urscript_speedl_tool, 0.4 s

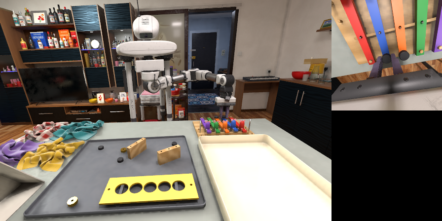R 355 357 889, 0 100 0, -100 0 1, 25. Base. Camera 411, -1 33 95, 100 4 0

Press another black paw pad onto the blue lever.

speedl(in_tool([-0.001, -0.001, 0.037, 0.00, 0.00, 0.00]), a=5)
rq_move(255)
set_base([0.000, 0.000, 0.000])
